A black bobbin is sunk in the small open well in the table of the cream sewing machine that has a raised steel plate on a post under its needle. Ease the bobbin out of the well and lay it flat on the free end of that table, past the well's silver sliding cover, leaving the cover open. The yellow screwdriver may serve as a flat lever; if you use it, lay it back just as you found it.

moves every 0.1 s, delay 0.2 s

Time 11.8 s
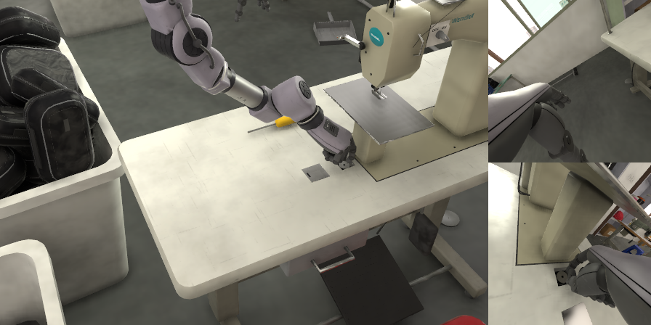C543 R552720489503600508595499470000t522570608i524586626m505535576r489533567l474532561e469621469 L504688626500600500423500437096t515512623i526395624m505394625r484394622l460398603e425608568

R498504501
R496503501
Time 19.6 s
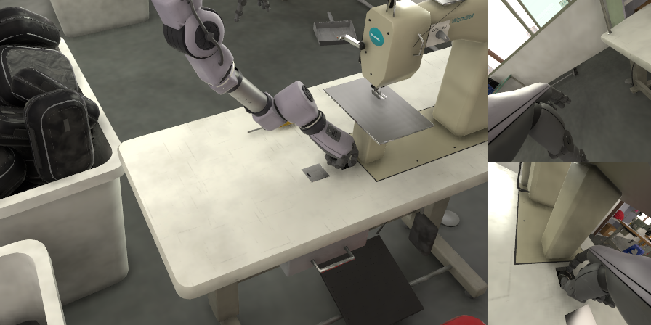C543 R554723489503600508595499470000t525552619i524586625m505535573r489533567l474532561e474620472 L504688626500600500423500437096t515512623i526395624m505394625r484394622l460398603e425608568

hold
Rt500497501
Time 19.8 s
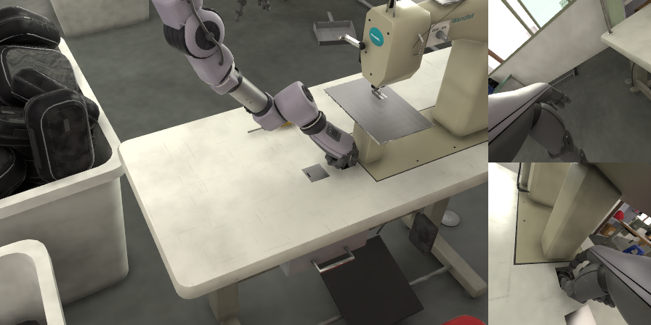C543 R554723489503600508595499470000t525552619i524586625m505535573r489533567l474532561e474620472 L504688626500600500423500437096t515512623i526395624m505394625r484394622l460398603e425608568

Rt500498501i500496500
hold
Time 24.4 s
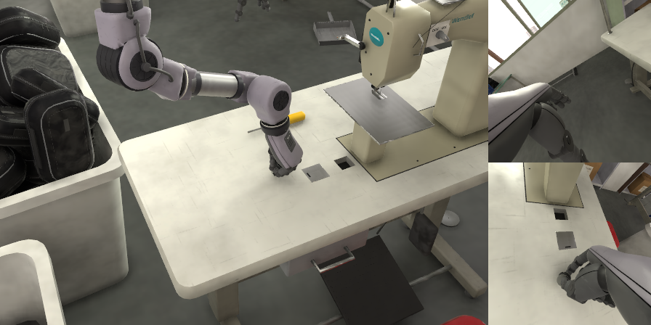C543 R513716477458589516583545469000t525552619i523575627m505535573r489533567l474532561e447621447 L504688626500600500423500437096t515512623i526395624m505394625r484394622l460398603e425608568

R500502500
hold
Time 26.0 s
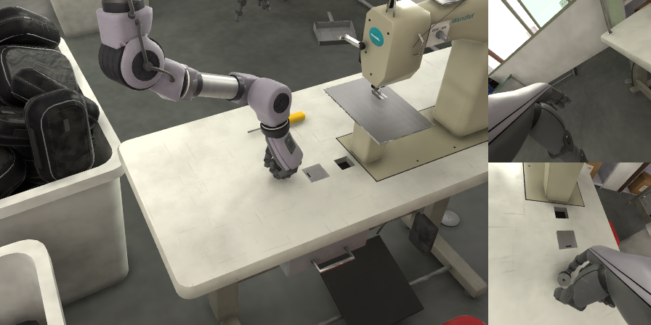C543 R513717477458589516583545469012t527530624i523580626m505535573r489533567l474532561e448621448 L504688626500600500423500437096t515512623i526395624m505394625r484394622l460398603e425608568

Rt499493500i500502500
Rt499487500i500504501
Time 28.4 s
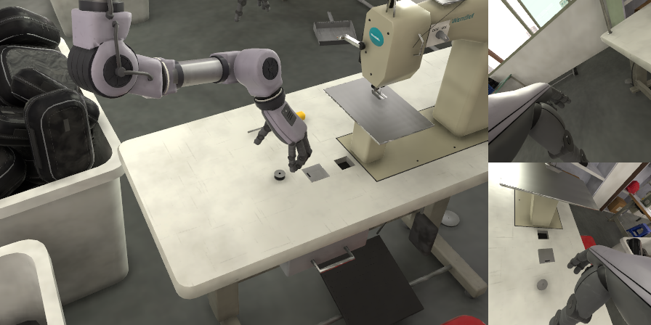C543 R516695470474596510590528466094t515492624i525600626m505602626r484602622l462595607e439616435 L504688626500600500423500437096t515512623i526395624m505394625r484394622l460398603e425608568

hold
Rm500501500l499504498
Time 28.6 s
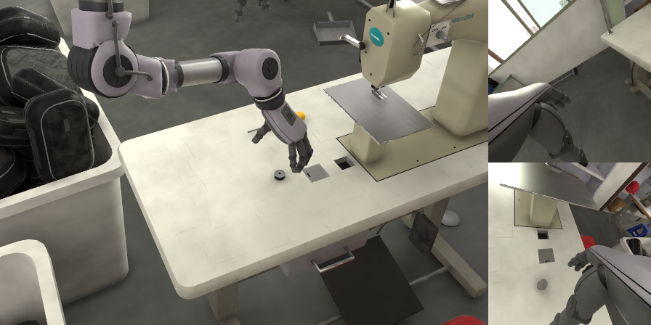C543 R516695470474596510590528466096t515488623i526605624m505606625r484606622l461598605e438616435 L504688626500600500423500437096t515512623i526395624m505394625r484394622l460398603e425608568

hold
hold
hold
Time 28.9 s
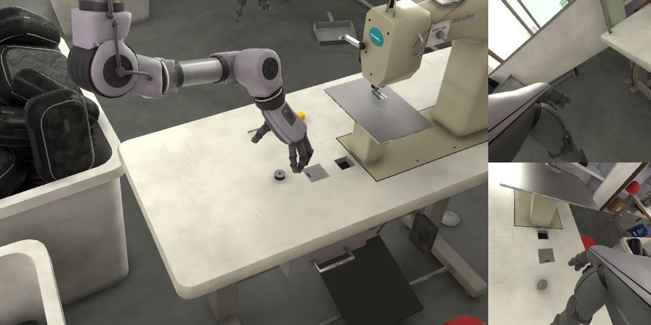C543 R516695470474596510590528466096t515488623i526605624m505606625r484606622l461600605e438616435 L504688626500600500423500437096t515512623i526395624m505394625r484394622l460398603e425608568

hold
hold
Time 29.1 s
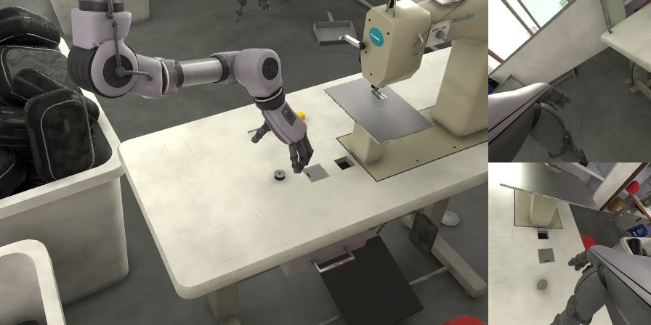C543 R516695470474596510590528466096t515488623i526605625m505606625r484606622l460602603e438616435 L504688626500600500423500437096t515512623i526395624m505394625r484394622l460398603e425608568

hold
hold
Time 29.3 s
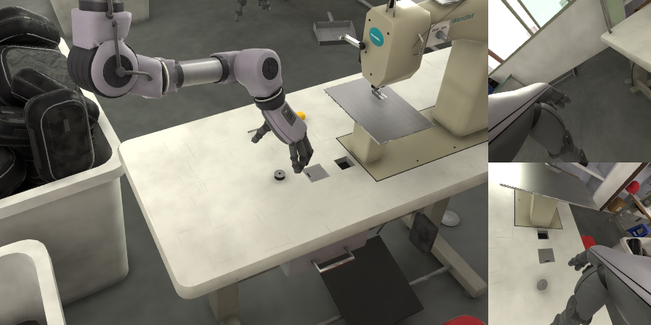C543 R516695470474596510590528466096t515488623i526605625m505606625r484606622l460602603e438616435 L504688626500600500423500437096t515512623i526395624m505394625r484394622l460398603e425608568

hold
hold
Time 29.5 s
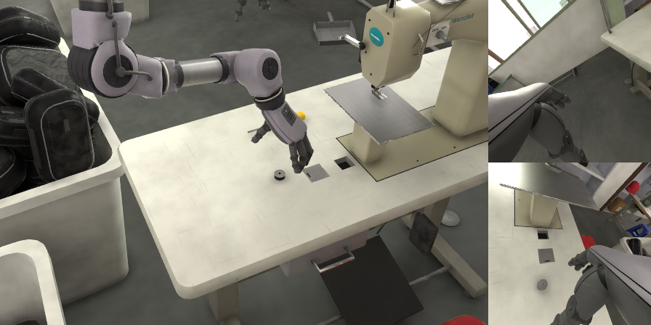C543 R516695470474596510590528466096t515488623i526605625m505606625r484606622l460602603e438616435 L504688626500600500423500437096t515512623i526395624m505394625r484394622l460398603e425608568

hold
hold
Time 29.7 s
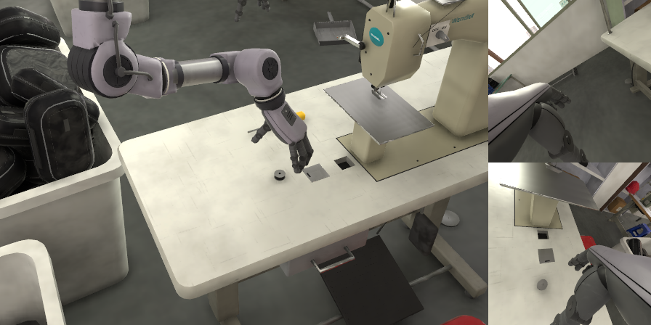C543 R516695470474596510590528466096t515488623i526605625m505606625r484606622l460602603e438616435 L504688626500600500423500437096t515512623i526395624m505394625r484394622l460398603e425608568

done
